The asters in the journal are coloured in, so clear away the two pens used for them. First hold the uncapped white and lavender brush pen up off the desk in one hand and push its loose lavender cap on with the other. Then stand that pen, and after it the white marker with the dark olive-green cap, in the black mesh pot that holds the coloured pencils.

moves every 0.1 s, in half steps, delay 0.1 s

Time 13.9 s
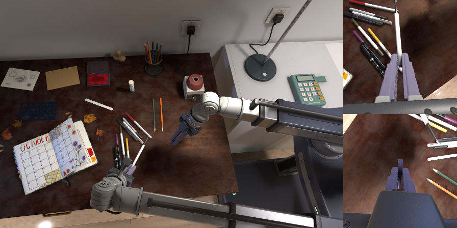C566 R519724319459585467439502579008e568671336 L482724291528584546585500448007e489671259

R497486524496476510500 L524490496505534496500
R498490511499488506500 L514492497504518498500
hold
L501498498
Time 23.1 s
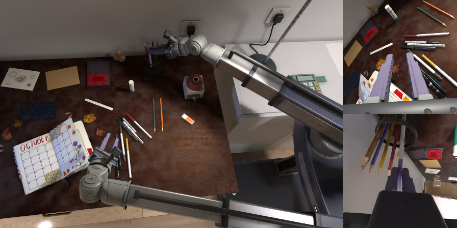C566 R490711416429563532467511406008e556671382 L461710315505562579582543461024e483671261

R487518502498500487510
R493508500500500493508
hold
hold
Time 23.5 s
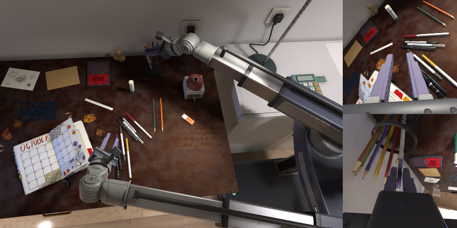C566 R488714416434568532467512406018e551671382 L461710315505562579582543461024e483671261

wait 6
R503496499
hold
hold
hold
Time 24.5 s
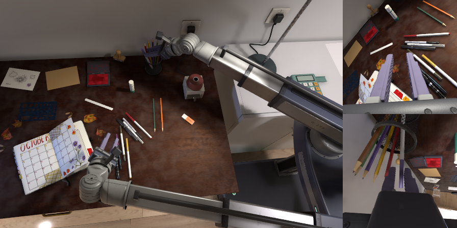C566 R488713416434567532467512406016e551671382 L461710315505562579582543461024e483671261

R511494493501500503500
R525490490501498506500
R540482485502498508500 L501496498
R543480480504496509500
R521502459499486497500
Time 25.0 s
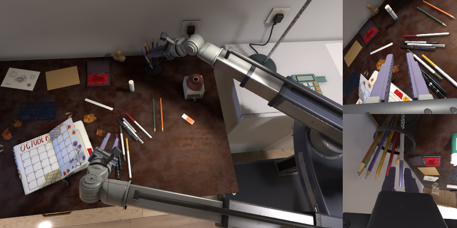C566 R494712414431564532467512406016e560671379 L461710315505562579582543461024e483671261

R492530436495472481497
R472546419493458470500
R469546410491450469500
R467540405490446470500
